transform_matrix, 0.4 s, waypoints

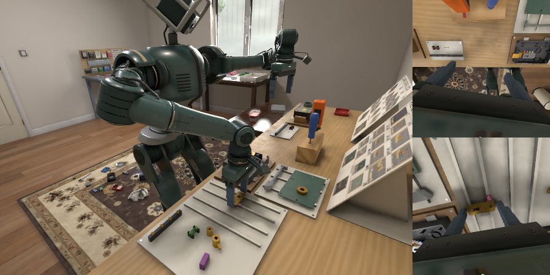R 450 -195 21, -1 0 -100, 1 -100 0, 69. L 401 237 246, -1 0 -100, -22 -98 0, 110. Base. Camera 699 -649 454, -57 71 -42, 79 61 -3
right matrix: 1.000 0.005 -0.006 0.450 0.005 -1.000 -0.004 -0.195 -0.006 0.004 -1.000 0.021; gripper: 0.069
left matrix: 0.976 -0.218 -0.009 0.401 -0.218 -0.976 0.003 0.237 -0.009 0.000 -1.000 0.246; gripper: 0.110
base: 0.000 0.000 0.000

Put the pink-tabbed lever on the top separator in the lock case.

right matrix: 1.000 0.006 -0.009 0.450 0.005 -1.000 -0.002 -0.195 -0.009 0.002 -1.000 0.019
left matrix: 0.976 -0.218 -0.009 0.400 -0.218 -0.976 0.003 0.237 -0.010 0.000 -1.000 0.245
